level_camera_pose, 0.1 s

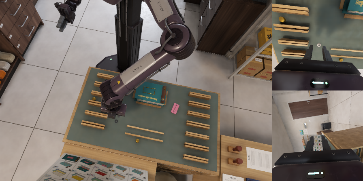R -378 830 741, -28 14 -95, 9 99 12, 26. L -54 901 266, 0 100 0, 98 0 -19, 32. Base. Camera 988, 5 91 40, 100 -6 0
R406708435472514405509599512026 L487725316500600500598500481032 B500500500

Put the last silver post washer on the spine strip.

L489726312500600500598500481032
